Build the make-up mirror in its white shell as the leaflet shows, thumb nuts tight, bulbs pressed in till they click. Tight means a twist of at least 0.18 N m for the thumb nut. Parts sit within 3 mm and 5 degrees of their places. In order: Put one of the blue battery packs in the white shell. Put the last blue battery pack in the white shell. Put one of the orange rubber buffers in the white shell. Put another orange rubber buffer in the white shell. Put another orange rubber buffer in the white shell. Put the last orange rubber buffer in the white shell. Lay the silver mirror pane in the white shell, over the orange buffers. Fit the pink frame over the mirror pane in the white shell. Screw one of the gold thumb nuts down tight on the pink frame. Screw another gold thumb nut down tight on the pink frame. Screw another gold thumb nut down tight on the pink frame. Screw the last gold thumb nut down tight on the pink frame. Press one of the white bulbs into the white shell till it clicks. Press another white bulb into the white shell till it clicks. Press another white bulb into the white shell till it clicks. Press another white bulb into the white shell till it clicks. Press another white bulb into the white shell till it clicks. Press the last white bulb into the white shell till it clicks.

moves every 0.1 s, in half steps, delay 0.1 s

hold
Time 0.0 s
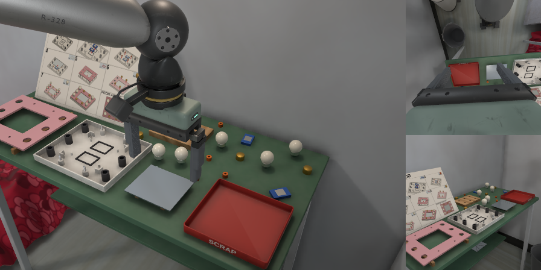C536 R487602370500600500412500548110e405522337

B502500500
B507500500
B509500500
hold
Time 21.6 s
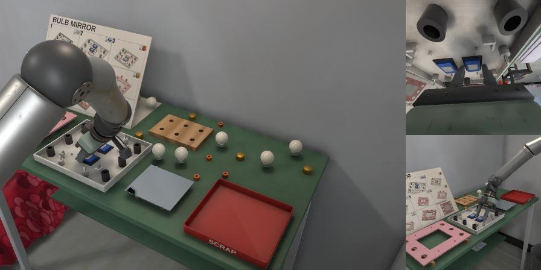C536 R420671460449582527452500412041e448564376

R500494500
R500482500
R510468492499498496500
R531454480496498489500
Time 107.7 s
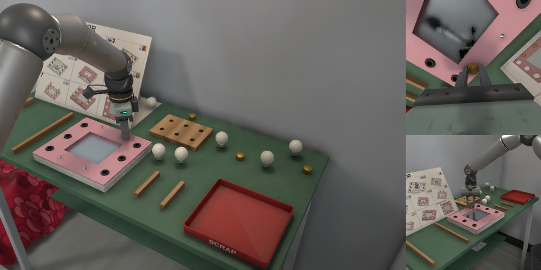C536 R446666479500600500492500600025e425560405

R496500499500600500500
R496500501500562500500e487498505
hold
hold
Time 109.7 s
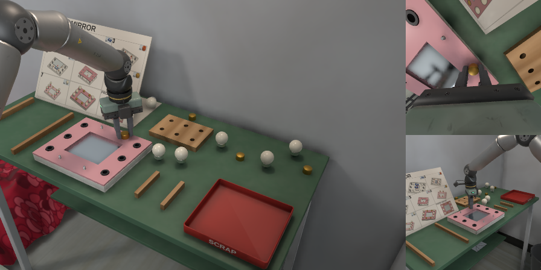C536 R445666480501600500591499541025e414560409

hold
hold
hold
hold
R500500498500548500500
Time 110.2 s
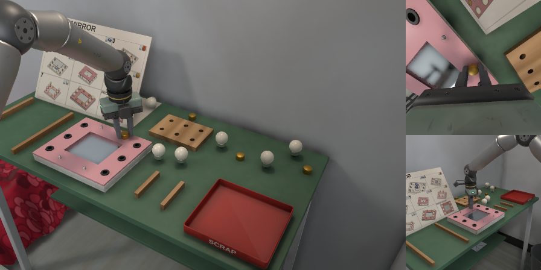C536 R446666480501600500590499544024e415560409

R498500498500598502500
R498500500500616500500
R498500500500610500500e447512519
R498500502500566500500
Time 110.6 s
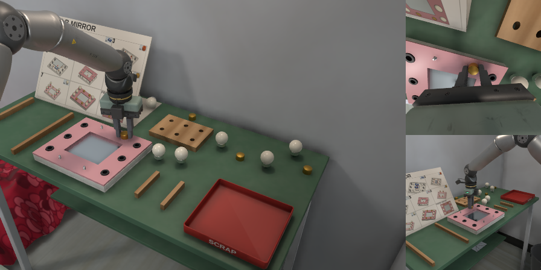C536 R446666479500600500594500467025e406561412

R498500502500522500500
hold
hold
R498500500
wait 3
R498500500500500500500
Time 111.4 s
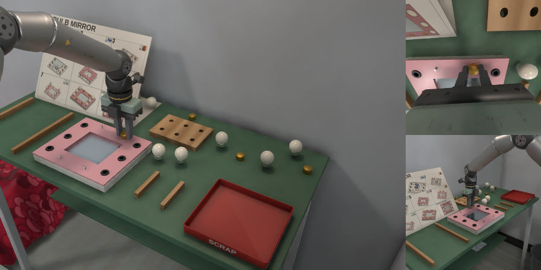C536 R446666479500600500591500458025e405562413

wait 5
R498500500500500500515
R498500500500500500510
hold
hold
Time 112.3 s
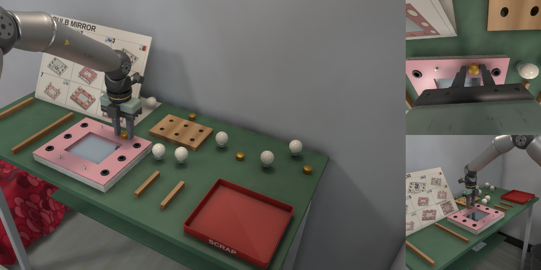C536 R445666479500600500591500458035e404562413

R502490500e489500502
R502472500e480496498
R519460498500482498506e495490493
R555460491501454496500
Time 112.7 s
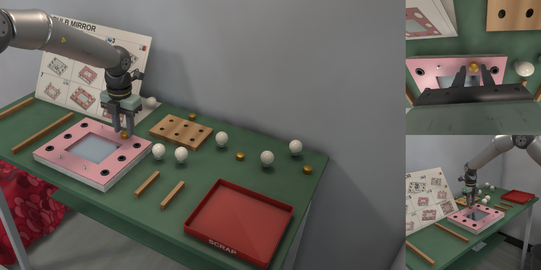C536 R447661479501600500593500463041e403560412

R591470487501430496500
R614484482499414494500
R627494480498406491500
R629496481498404491500
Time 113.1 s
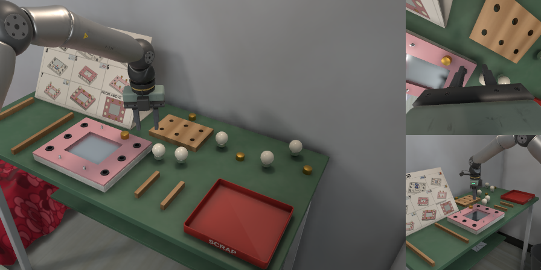C536 R471657476505600501597495525041e417561410

R631498481498404491500
R629498481496404491500
R629498481494404490500
R629498481492404490500
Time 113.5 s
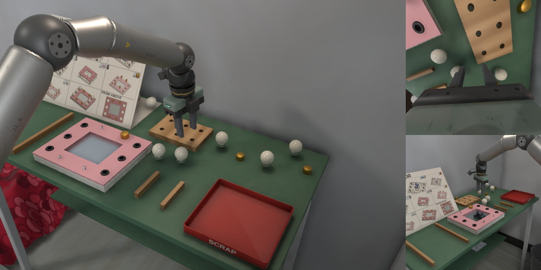C536 R500656472510599503554492584041e437567407

R631502479492404490500
R629508481492404490500
R608522482490414490500
R576542488492430490500
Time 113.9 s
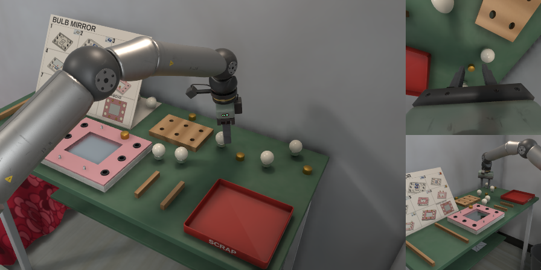C536 R527658467514599505486497599041e455581403

R542540495495452493500
R516518499499478496500
R502502500
hold
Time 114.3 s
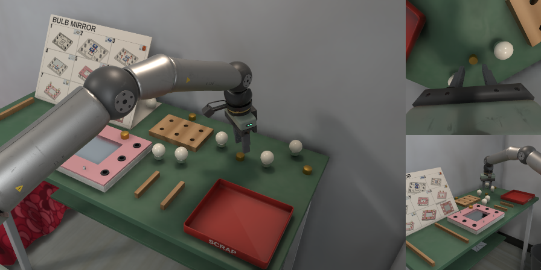C536 R533663467516598506464500593041e459586403

hold
hold
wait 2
R500524502
R500546502
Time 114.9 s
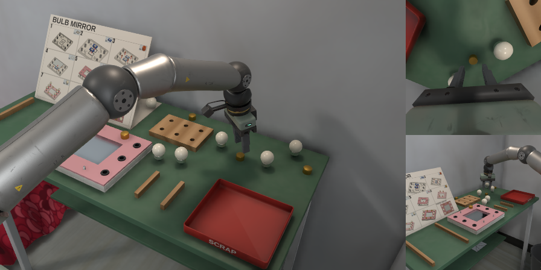C536 R533665467516598507464500593041e459586403

R500550500
R500536498
R500518500
R500504500
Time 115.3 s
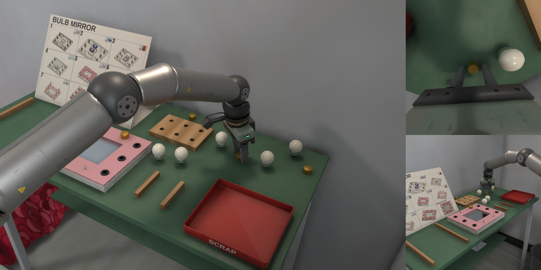C536 R533673467516598506464500593041e460590404

R500500500
R500500500500500500472
hold
R500500500
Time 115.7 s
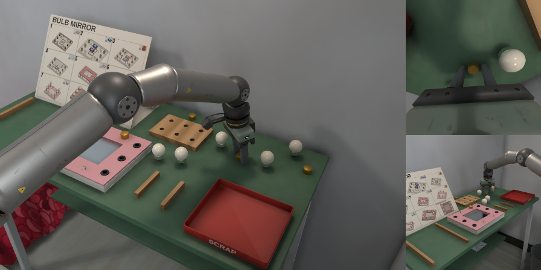C536 R533673467516598506464500593025e460590404

hold
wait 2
R500492500
R498480500498496500500
R492452498496476501500
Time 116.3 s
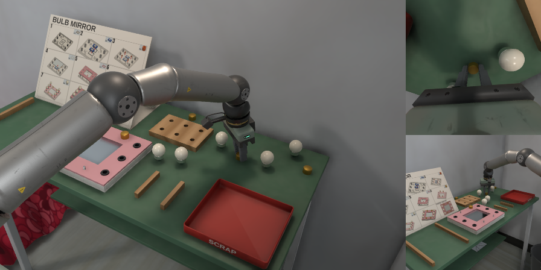C536 R533672467516598506463500593025e460589404

R480428496491452504500
R455420488489434506500
R426428484489424506500
R405450477489422504500
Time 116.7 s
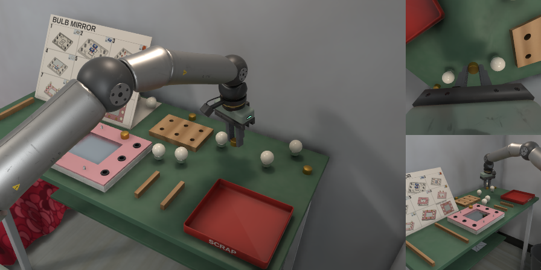C536 R523655465511599505425505566025e456575398

R391474474490422506500
R385492475490422508500
R385502475492422509500
R385508475494422507500
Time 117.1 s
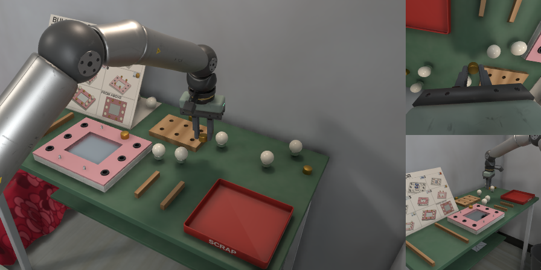C536 R498652459504600503401504510025e447558389

R385508473496422507500
R385508473498420508500
R387508475498422510500
R387506475500422510500
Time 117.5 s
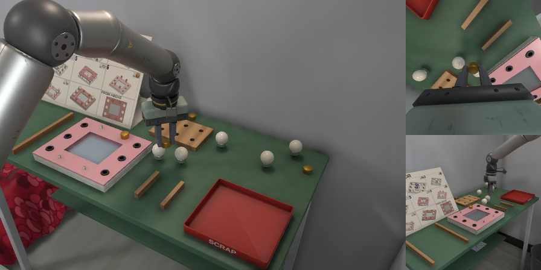C536 R472654453497600502413498451025e441549382

R385506475502422509500
R385508473504422509500e488480471
R385508475504422511500
R387510474506422511500
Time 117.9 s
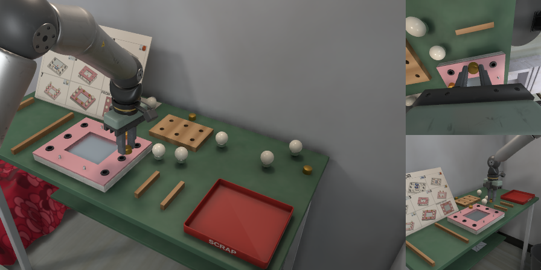C536 R447656447490599500457496410025e437544375

R389514476506424510500
R406520480506432510500
R428526484506444510500
R461518490505470505500
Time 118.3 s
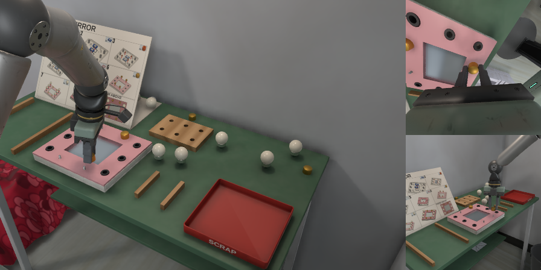C536 R426660442483599498508499400025e437544374

R488506497
hold
R502500500500500500500
hold
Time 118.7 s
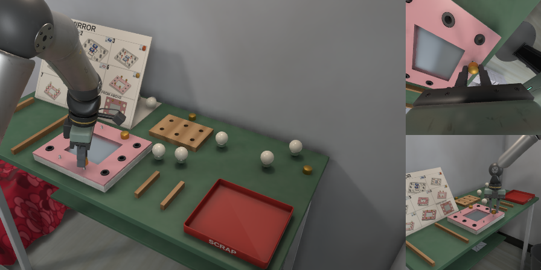C536 R424661441483599498512500401025e437544374

hold
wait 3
R498510502
R498520502
R500522502
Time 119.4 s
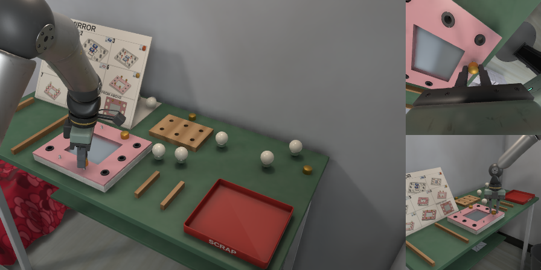C536 R424663442483599498512500401025e438545376

R500516500
R500510500
hold
hold
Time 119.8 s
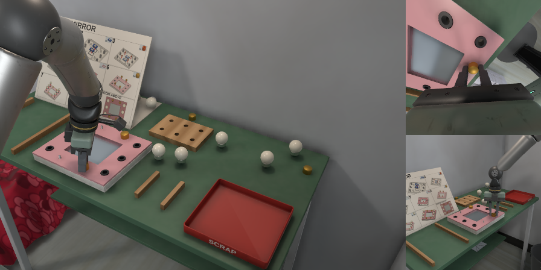C536 R424665442483599498512500401025e439546377

R500502502500500500515
hold
hold
hold
R500500500502498490500
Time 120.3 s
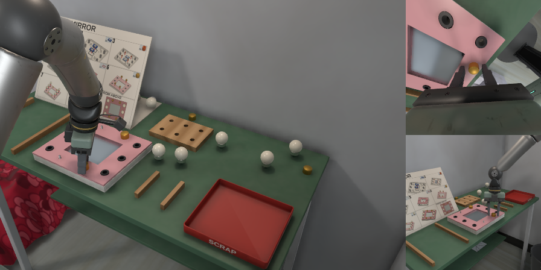C536 R424666442483599498512500401040e439546377

R504502499504494472500
R504502501505470468500
R502500500503432484500
R502502500501408496500
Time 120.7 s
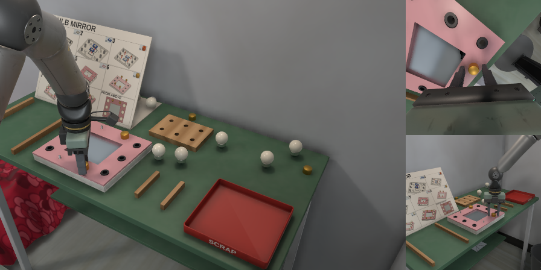C536 R424666442500600500530500405040e432543378

R500502500500400500500
R498500500500398500500
R502500498500398500500
R500502500500410500500
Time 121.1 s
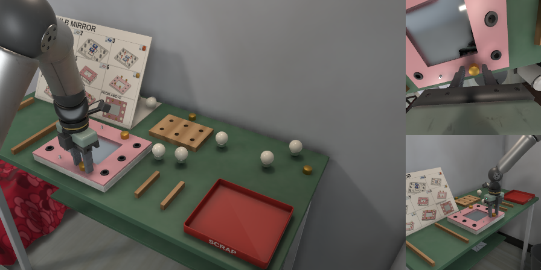C536 R425666442500600500588500453040e440547377

R500502500500432502500
R500500500500458502472
R500500500500482500500
hold
